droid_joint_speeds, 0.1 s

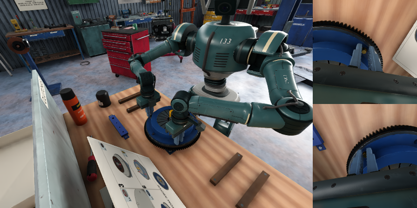R joints 66 33 -73 104 -109 97 164, 433 -117 92, -1 0 -100, -99 13 1, 10. L joints 76 30 -86 98 -103 88 153, 456 101 88, 1 0 -100, 100 -8 1, 16. Torso joints 483. Base. Camera 778 347 593, -52 -61 -60, -74 68 -5

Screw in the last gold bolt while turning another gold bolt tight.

[0.03, -0.03, -0.02, -0.06, 0.04, 0.04, -0.17, 0.82, 0.01, 0.01, -0.01, -0.01, 0.01, -0.02, -0.23, 1.00, 0.000, 0.000, 0.000, 0.00]
